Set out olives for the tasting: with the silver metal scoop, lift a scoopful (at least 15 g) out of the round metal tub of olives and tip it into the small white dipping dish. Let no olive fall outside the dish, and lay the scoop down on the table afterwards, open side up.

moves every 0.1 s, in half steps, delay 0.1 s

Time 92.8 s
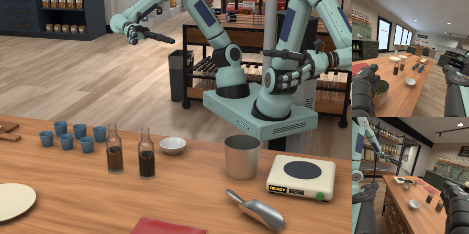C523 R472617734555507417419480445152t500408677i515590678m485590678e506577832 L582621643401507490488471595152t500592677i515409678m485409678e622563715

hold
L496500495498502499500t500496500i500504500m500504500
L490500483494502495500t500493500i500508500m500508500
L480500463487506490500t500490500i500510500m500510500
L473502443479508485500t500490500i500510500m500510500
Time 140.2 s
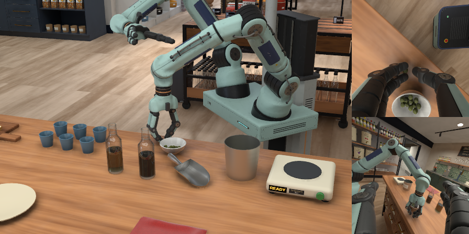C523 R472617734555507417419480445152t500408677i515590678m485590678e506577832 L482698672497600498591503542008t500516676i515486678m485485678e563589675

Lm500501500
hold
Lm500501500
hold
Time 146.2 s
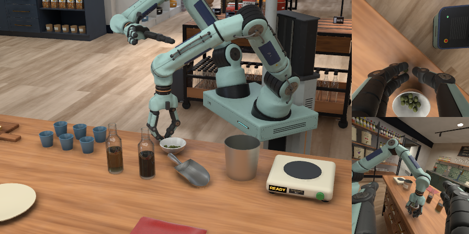C523 R472617734555507417419480445152t500408677i515590678m485590678e506577832 L482696672497600498591503542007t500516676i515486678m485486677e565588674

L502482501
L502490501
hold
hold
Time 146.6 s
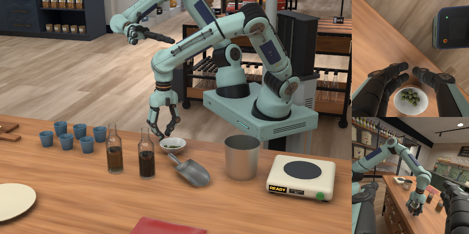C523 R472617734555507417419480445152t500408677i515590678m485590678e506577832 L483694672497600498591503542007t500516676i515486678m485486678e566587675

L494500498t500501500i500498500m500498500
L490502497t500505500i500495500m500495500
L488508499i500494500m500494500
L491512498t500504500m500496500
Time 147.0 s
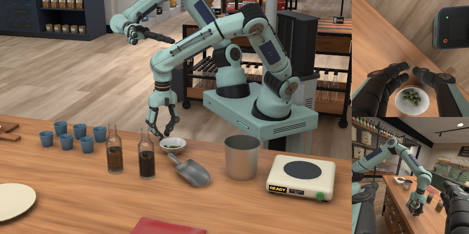C523 R472617734555507417419480445152t500408677i515590678m485590678e506577832 L481694671497600498591503542013t500519676i515483678m485483678e564588675

L494516498
L498518499
L500516500
L500510500
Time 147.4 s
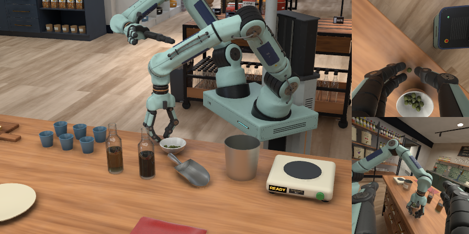C523 R472617734555507417419480445152t500408677i515590678m485590678e506577832 L480698671497600498591503542018t500521676i515480679m485480678e562590674

hold
hold
hold
Lt500495500i500506500m500505500
hold
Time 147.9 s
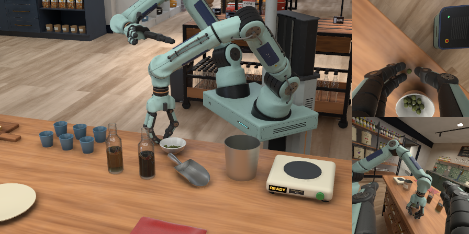C523 R472617734555507417419480445152t500408677i515590678m485590678e506577832 L480698671497600498591503542017t500520676i515481679m485481678e562590674

hold
hold
hold
hold
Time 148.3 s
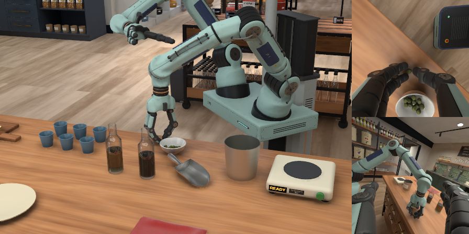C523 R472617734555507417419480445152t500408677i515590678m485590678e506577832 L480698671497600498591503542008t500516676i515486679m485485678e562590674

hold
hold
hold
Lt500496500i500504500m500504500
hold
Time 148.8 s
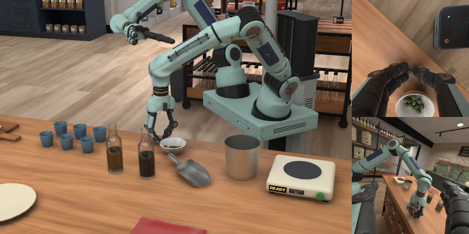C523 R472617734555507417419480445152t500408677i515590678m485590678e506577832 L480698671497600498591503542007t500515676i515486679m485486678e562590674

hold
hold
hold
hold
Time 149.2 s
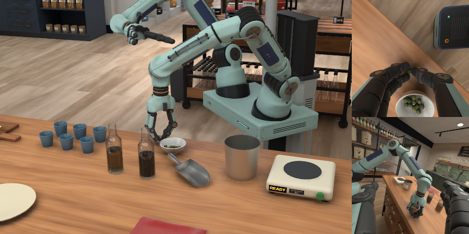C523 R472617734555507417419480445152t500408677i515590678m485590678e506577832 L480698671497600498591503542001t500513677i515490678m485488679e562590674

hold
hold
hold
hold
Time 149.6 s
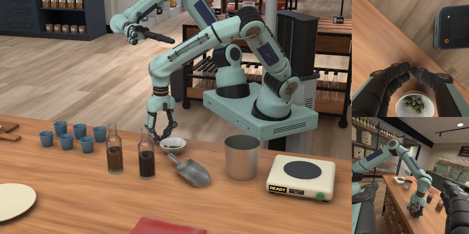C523 R472617734555507417419480445152t500408677i515590678m485590678e506577832 L480698671497600498591503542001t500513677i515490678m485488679e562590674

hold
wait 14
L500496500
L500492500
L500490500
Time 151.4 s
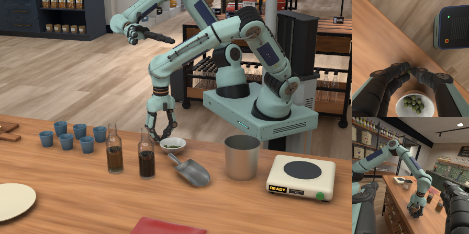C523 R472617734555507417419480445152t500408677i515590678m485590678e506577832 L480698671497600498591503542001t500513677i515490678m485489679e562590674

L502490501
L502488501
L500486500
L500486500
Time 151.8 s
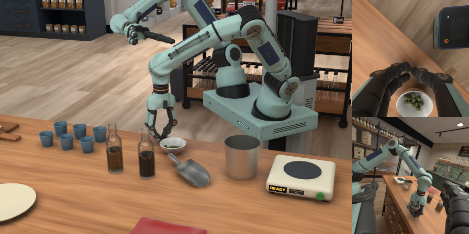C523 R472617734555507417419480445152t500408677i515590678m485590678e506577832 L480695671497600498591503542001t500512676i515490678m485489678e563589675

hold
hold
hold
L497500500502500501500t500503500i500496500m500497500
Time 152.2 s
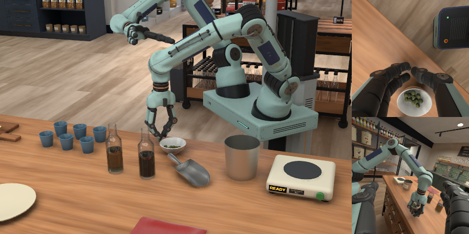C523 R472617734555507417419480445152t500408677i515590678m485590678e506577832 L480694671497600498591503542001t500512676i515490678m485489678e563589675

L493500502t500507500i500493500m500494500
L492502504503500502500t500507500i500493500m500493500
L494504505
L496510502
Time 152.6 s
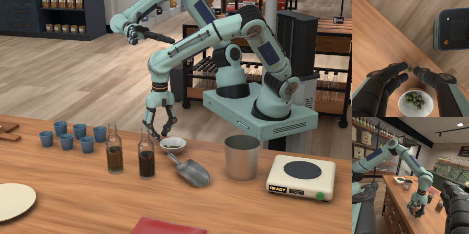C523 R472617734555507417419480445152t500408677i515590678m485590678e506577832 L479695672496600500591504542014t500519676i515483678m485483678e563589674

L498514503502500501500
L499514502
L500514500
L500510500
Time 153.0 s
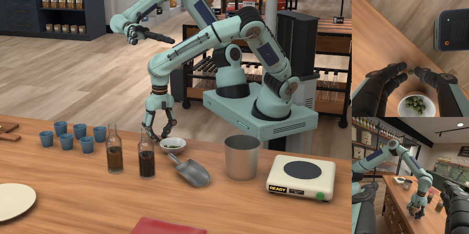C523 R472617734555507417419480445152t500408677i515590678m485590678e506577832 L478698672496600501591504542015t500520676i515482679m485482678e562590674

L500506500
hold
hold
hold
Lt500492500m500508499
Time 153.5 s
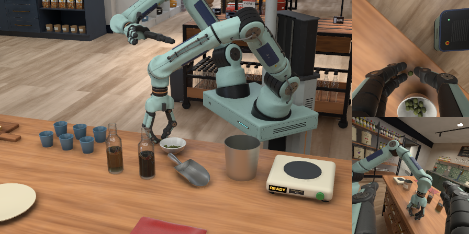C523 R472617734555507417419480445152t500408677i515590678m485590678e506577832 L478698672496600501591504542015t500520676i515482679m485482678e562591674

Lt500490500
Lt500493500m500506500
Lt500498500m500503500
hold
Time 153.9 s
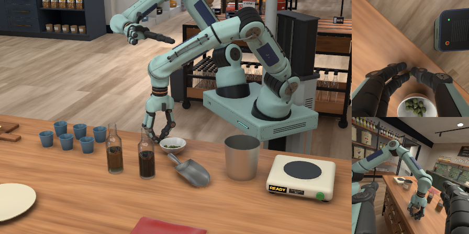C523 R472617734555507417419480445152t500408677i515590678m485590678e506577832 L478698672496600501591504542005t500512677i515482679m485487679e562591674

hold
hold
hold
hold
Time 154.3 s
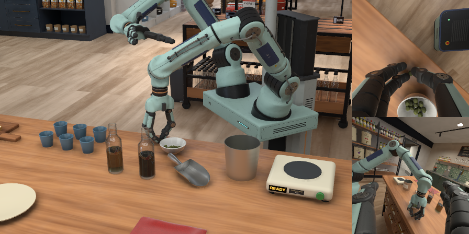C523 R472617734555507417419480445152t500408677i515590678m485590678e506577832 L478698672496600501591504542005t500513677i515482679m485488678e562591674

hold
hold
hold
hold
